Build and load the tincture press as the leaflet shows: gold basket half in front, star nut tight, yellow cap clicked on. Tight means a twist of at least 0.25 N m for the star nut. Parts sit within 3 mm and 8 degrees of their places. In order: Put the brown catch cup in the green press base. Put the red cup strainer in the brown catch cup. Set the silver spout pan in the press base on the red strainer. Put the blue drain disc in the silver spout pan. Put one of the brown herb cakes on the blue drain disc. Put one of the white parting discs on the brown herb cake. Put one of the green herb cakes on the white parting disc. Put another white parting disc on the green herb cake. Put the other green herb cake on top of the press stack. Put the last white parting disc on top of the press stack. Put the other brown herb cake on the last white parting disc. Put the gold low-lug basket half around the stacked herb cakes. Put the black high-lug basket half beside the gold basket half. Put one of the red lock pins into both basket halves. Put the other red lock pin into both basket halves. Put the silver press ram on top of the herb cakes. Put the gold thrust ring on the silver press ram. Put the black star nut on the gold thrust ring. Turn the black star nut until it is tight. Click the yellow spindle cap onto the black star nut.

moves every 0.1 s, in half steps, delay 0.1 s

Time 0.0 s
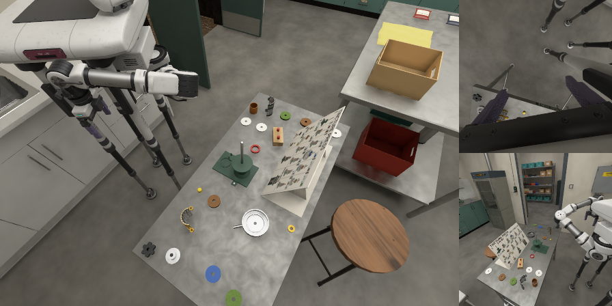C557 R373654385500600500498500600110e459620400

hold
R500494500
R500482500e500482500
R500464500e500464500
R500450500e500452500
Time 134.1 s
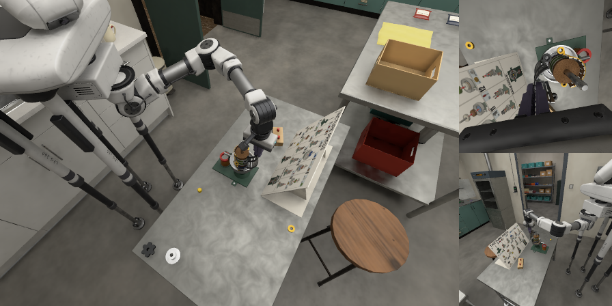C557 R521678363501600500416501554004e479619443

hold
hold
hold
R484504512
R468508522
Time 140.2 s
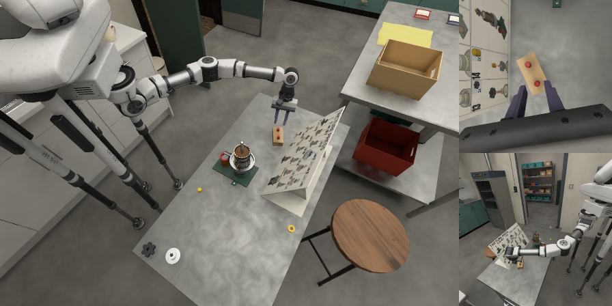C557 R556711428489594467405500531033e473649457

hold
R500500500
R500504500
R498516501
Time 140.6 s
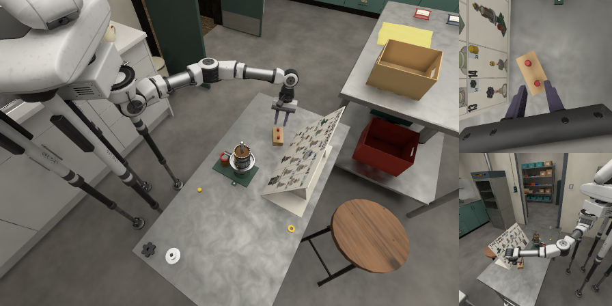C557 R557711427490594468405500531033e473649456

R496528502
R496534502
R498532501
R500530500
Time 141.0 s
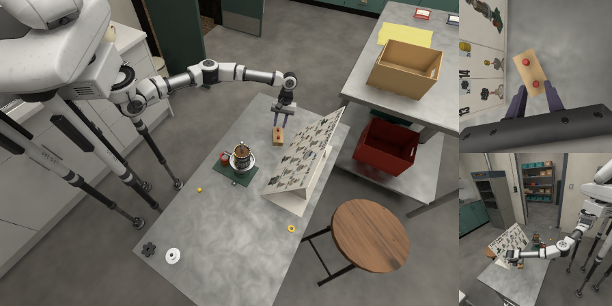C557 R556717428489594468405500531033e473652456

R500526500
R500514500
hold
hold
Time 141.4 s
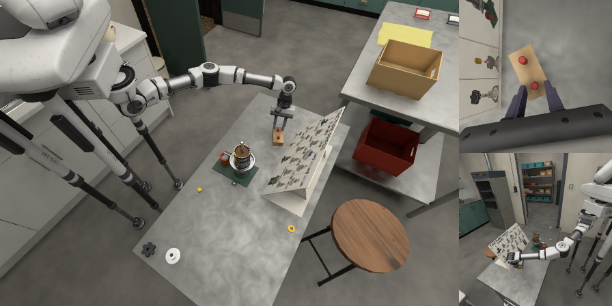C557 R556721428489594468405500531033e473653456

R500500500500500500474
hold
hold
hold
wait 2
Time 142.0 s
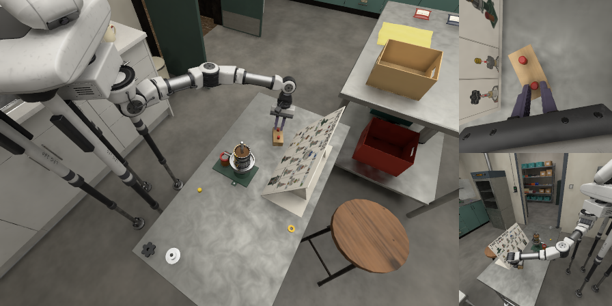C557 R556721428489594468405500531013e473653456

hold
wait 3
R500480500
R499460498
R495442494500502500500
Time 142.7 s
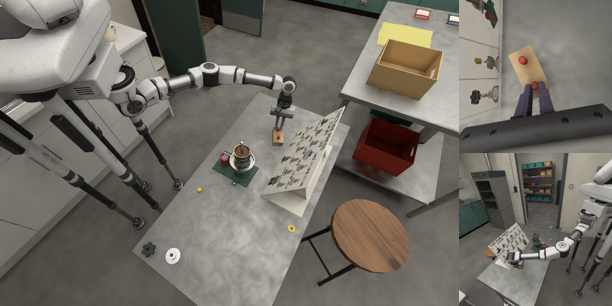C557 R556718428490594468405500531012e473652456

R487436486500504500500
R471428467500508500500
R455422448500510500500
R444424436500512500500
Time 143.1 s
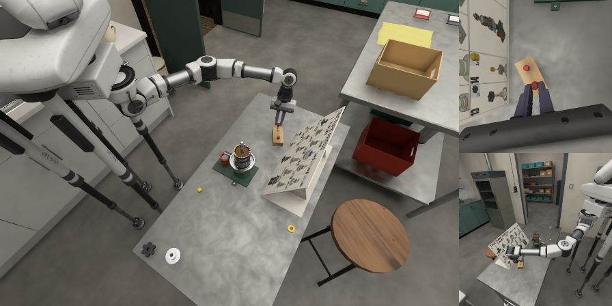C557 R552705423489594469406500534012e469645462

R437428430499514503500
R436436427499514503500
R433440426499512503500
R430448420498512501500
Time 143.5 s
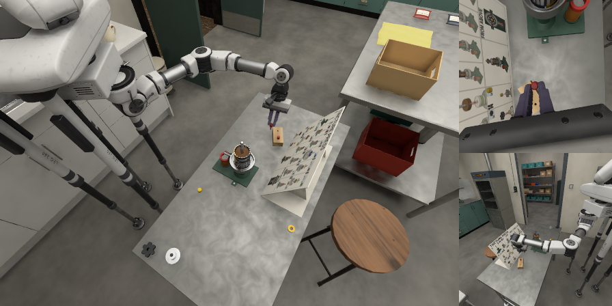C557 R540690409486594470410500543012e466638466

R428454419498512501500
R425462419498512501500
R426470420499512503500
R437482430501510502500
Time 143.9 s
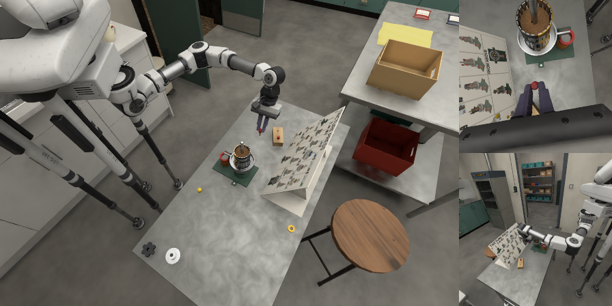C557 R525681392484594471413501550012e465635467

R452492448500508500500
R473498471
R489500492498502501500
R500500500
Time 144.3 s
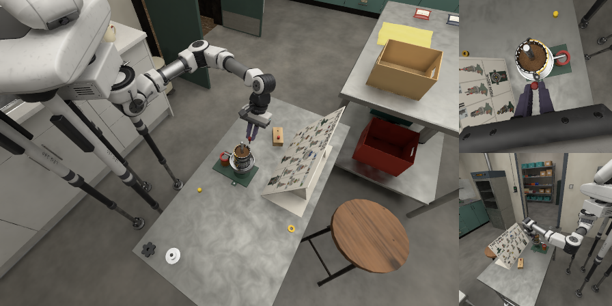C557 R516679383482594472416501554012e466634466

hold
hold
hold
R493506495
R488512488
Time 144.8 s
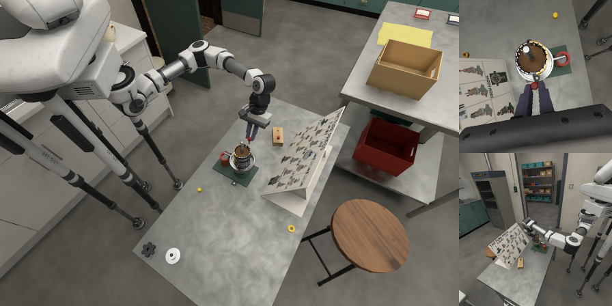C557 R516679383482594471416500554012e466634466

R490518489
R496522495
R500522500
R500522500
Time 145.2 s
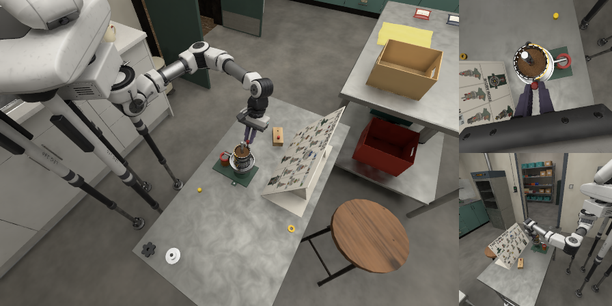C557 R514683381482594471416500554012e466636466

R500522500
R500522500
R500520500
R500518500
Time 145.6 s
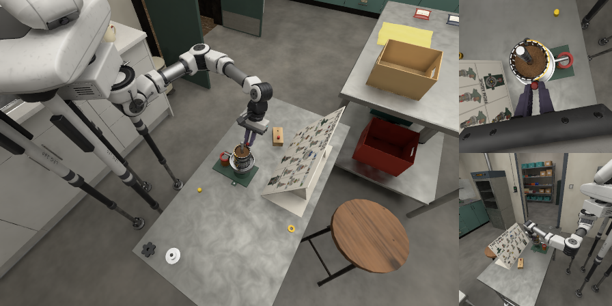C557 R515688381482594471416500554012e466639466

R500512500
hold
R500502500
hold
R500502500500500500515
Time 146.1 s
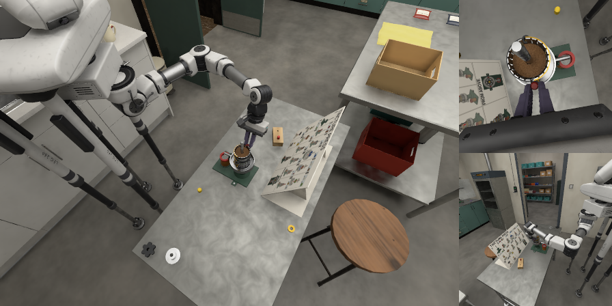C557 R515690381482594471416501554012e466639466

R500502500500500500510
hold
hold
hold
hold
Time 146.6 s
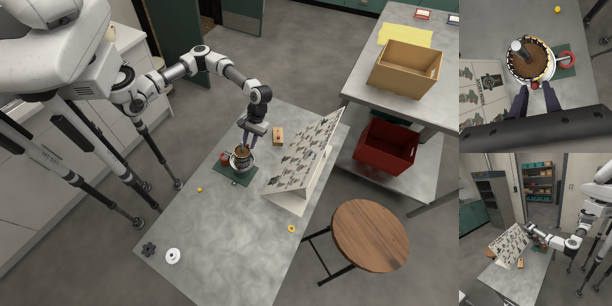C557 R515690381482594471416501554022e466639466

hold
hold
R500474500
R503454501502500499500
R514458511505500497500
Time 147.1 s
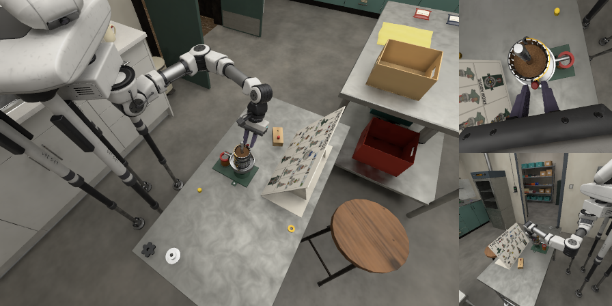C557 R515685381482594471416501554022e466637466

R529480524509500496510
R554508543514500491500
R573528558518500487500
R583544566522500485500
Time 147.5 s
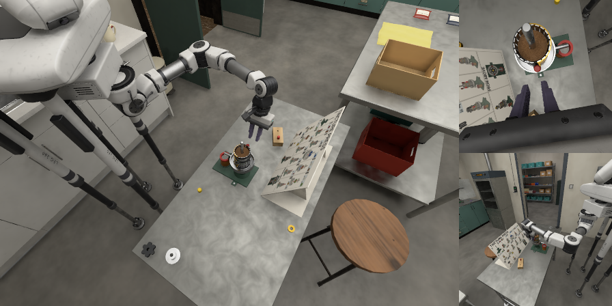C557 R525685389488597480416500554032e467633464

R586552567523500484500
R584558568523500484500
R583562566525500483500
R581568565525500483500
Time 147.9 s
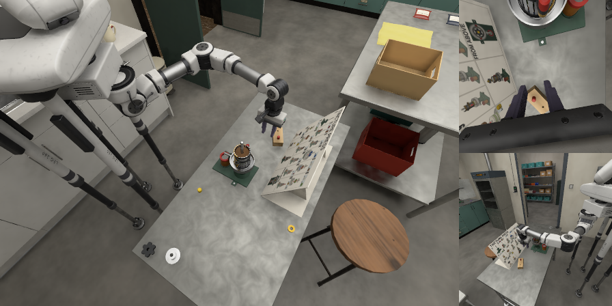C557 R542697403498600497416500554032e471634460

R573570558523500484500
R555566545520498486500
R536556529514500489500
R518534514508500494500
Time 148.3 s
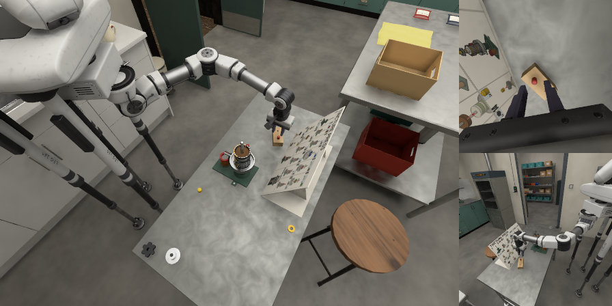C557 R553710413507599510416500554032e474638455

hold
hold
hold
R500516500
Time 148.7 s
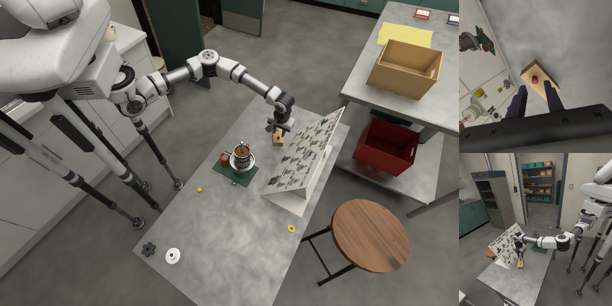C557 R554711413507599512416500554032e475638455

R502530499
R502538499
R502532499
R500528500
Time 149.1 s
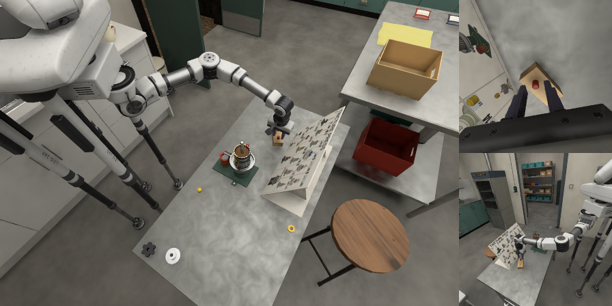C557 R554718413507599512416500554032e475642454

R500526500
R500516500
hold
hold
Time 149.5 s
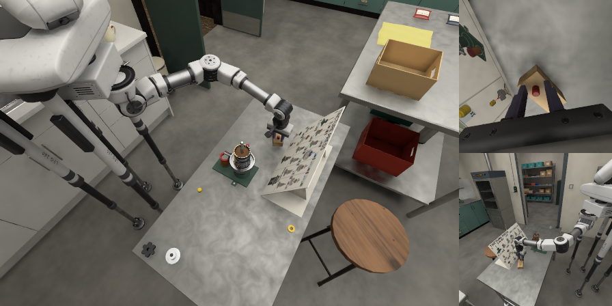C557 R554721413507599512416500554032e475643454

R500500500502500499474
R500500500
hold
hold
hold
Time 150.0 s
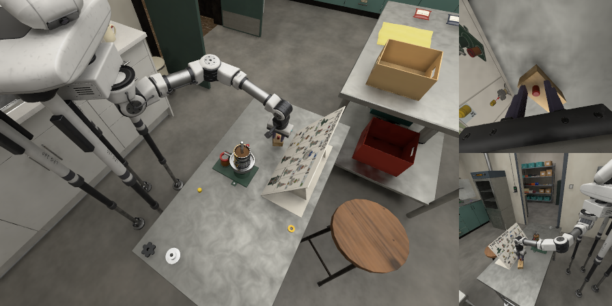C557 R554721413508599513416500554025e475643454

hold
hold
hold
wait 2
R500480500
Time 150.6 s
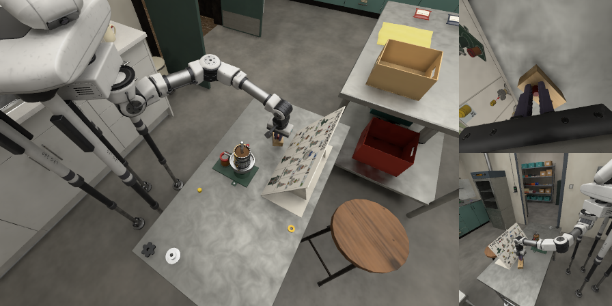C557 R554721413508599513416500554012e475643454

R497460499
R492454497498500501500
R484464494
R473470491496500502500
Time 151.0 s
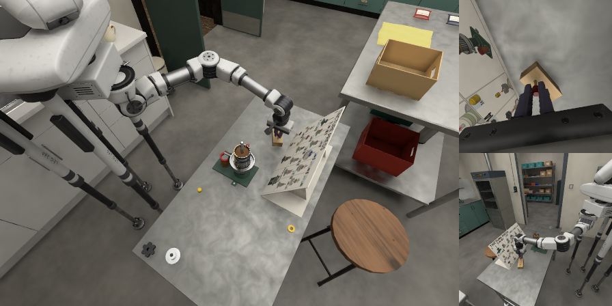C557 R553713413508599512416500554012e474639455

R463472487495500503500
R444464481494500505500
R425456474492500506500
R411448468490500507500
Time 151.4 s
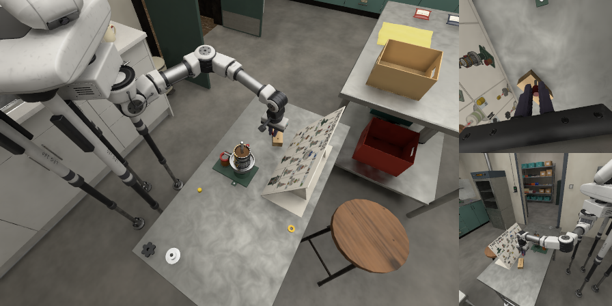C557 R542706409506600507416501554012e470635462

R405444464488500508500
R404442462489500510500
R402444459491500509500
R404446453492500506500
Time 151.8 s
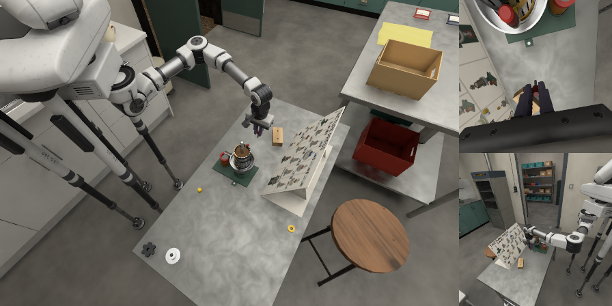C557 R522694401501600500416501554012e462629469

R406448448492500506500
R409450444492500506500
R413452435494500505500
R420458426
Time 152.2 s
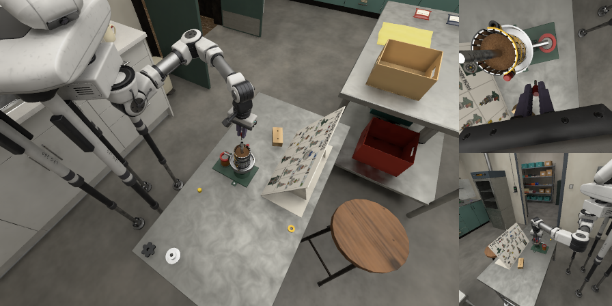C557 R504684389498600495416501554012e459624471

R430462416501500502500
R452474410505500497500
R474484410511500495500
R504498420514500491500
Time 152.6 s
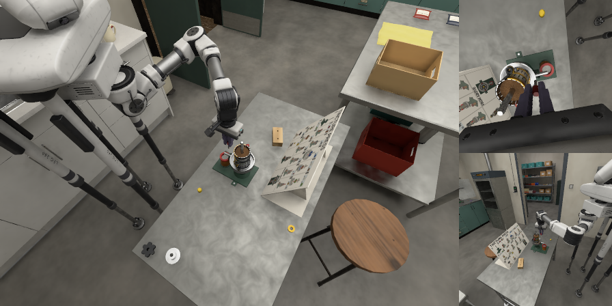C557 R493678372500600499416500554012e468617459

R529506435517500489500e553482412
R543510455516500488500
R542512473514500489500
R527508487
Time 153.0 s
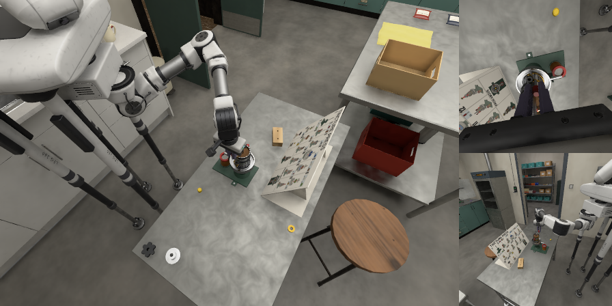C557 R500680361507599510416500554012e477614443

hold
hold
hold
R501504502
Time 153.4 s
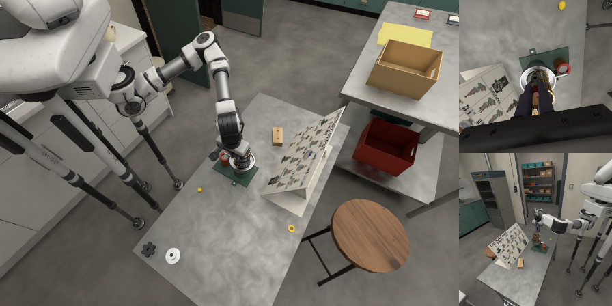C557 R501680361508599511416501554012e477613442

R503512501
R501518502
R500520500
R500522500
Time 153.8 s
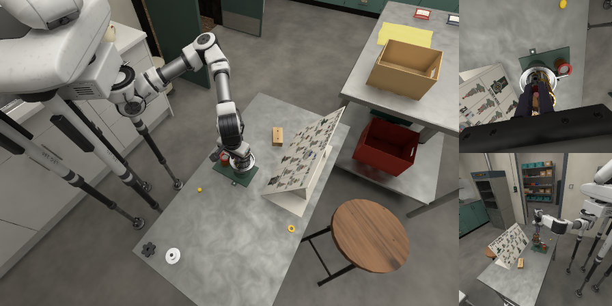C557 R502683361508599511416501554012e478615442

R500522500
R500522500
R500520500
R500520500
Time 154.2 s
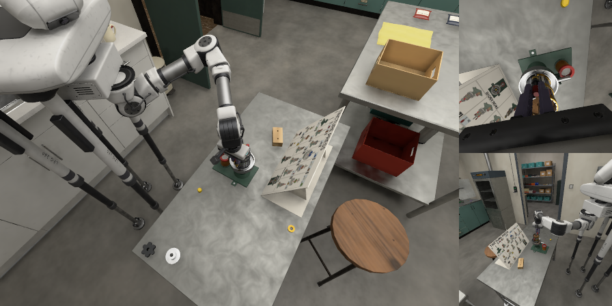C557 R502687361508599511416501554012e478617442

R500520500
hold
R500504500
hold
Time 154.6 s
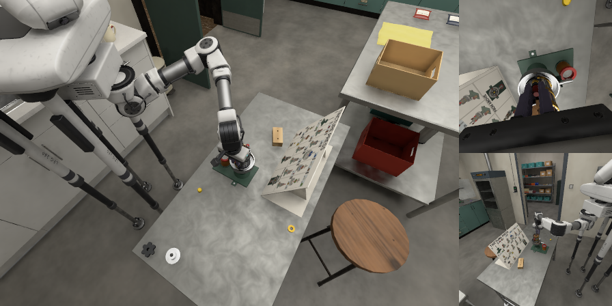C557 R502690361508599511416501554012e479618442

R500502500
hold
hold
R500502500500500500515
R500502500500500500511
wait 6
R500476500
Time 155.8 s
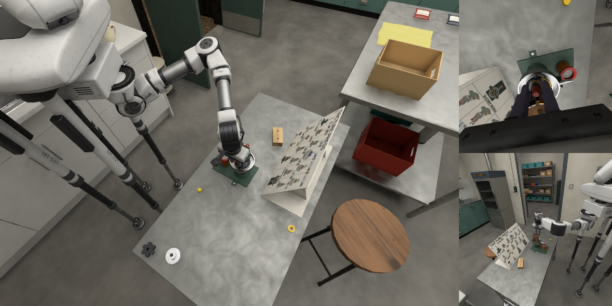C557 R502690361508599511416501554023e479618442

R499456498
R492458488498500501500
R482476477495500504526
R465494455490500507500
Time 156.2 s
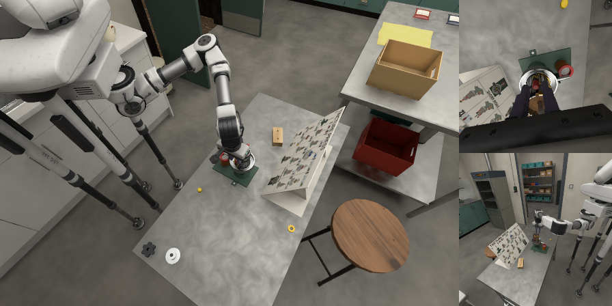C557 R500683359508599510416501554023e478615441

R448508434485500510500
R437516420483500511500
R434522414482500513500
R431526413480500514500
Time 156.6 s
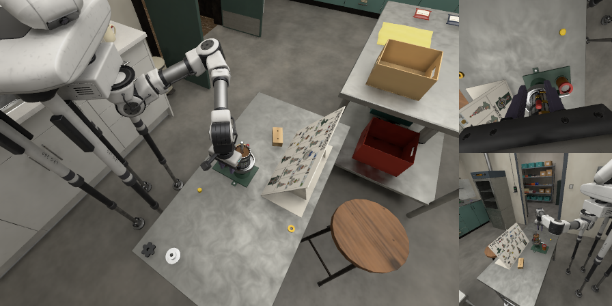C557 R490685346501600500416501554047e482620434

R431528413479500512500
R431528413479500512500
R434528414479500512500
R434530414479500512500
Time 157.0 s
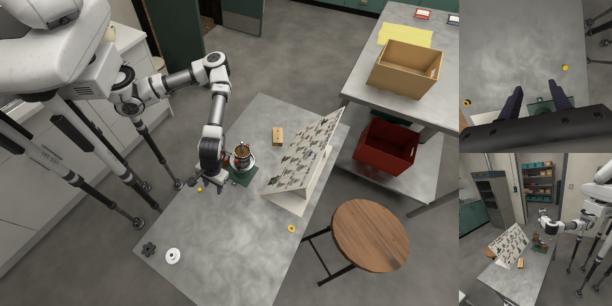C557 R475691327491599486416500554049e486628425

R434532414479500512500
R434532414480500514500
R435532416479500512500
R436534418479500512500
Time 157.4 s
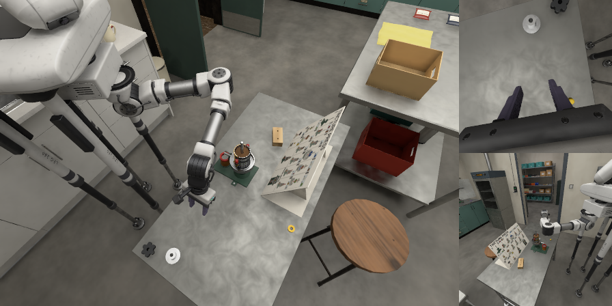C557 R461697310482595473416500554049e489638413

R436536418479500512500
R438538417479500512500
R438540417481500511500
R439542421481500511500
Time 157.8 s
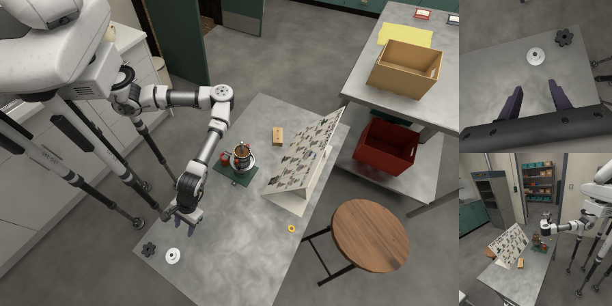C557 R448705293474588460416500554049e489648401

R444544425481500511500e486570453
R457544443483500511500e485562465
R470538461486500507500e488546479
R489522481e493528495
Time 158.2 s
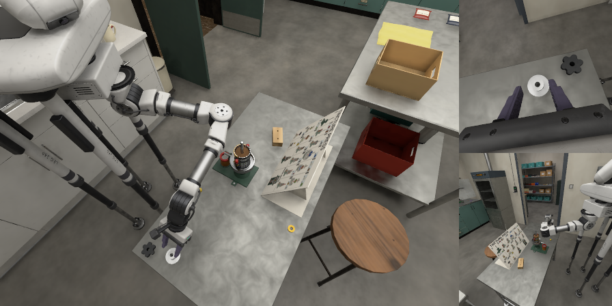C557 R437714279468580450416500554049e486660393

R497508495e497510499
R502502499
hold
R500504500
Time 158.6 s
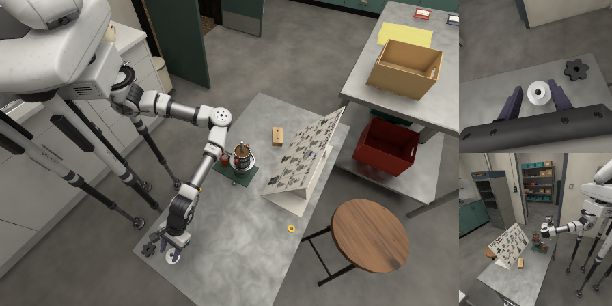C557 R436716277467579448416501554049e486661393

R500520500
R502538499
R500544500
R500538500
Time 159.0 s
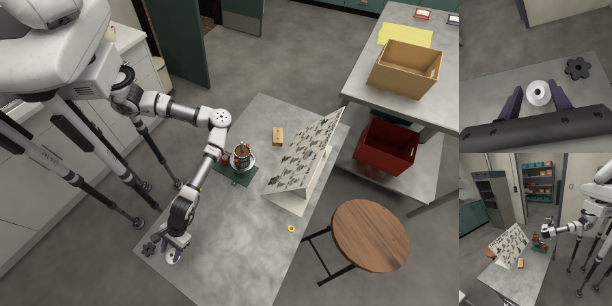C557 R436721277467579448416501554049e485665393

R500522500
hold
hold
R500500500501500502471
